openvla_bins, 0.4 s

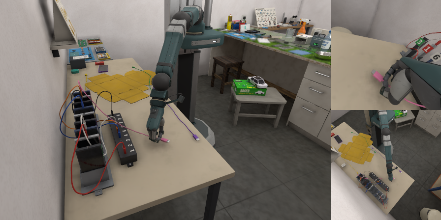R -26 124 837, 15 86 49, -48 50 -72, 0, tips 16 38 107, 20 51 107, 7 44 68. Base. Camera 556, 0 -86 -51

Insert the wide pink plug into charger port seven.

115 88 116 112 68 145 1 129 130 127 129 126 126 128 128 127 128 128 128
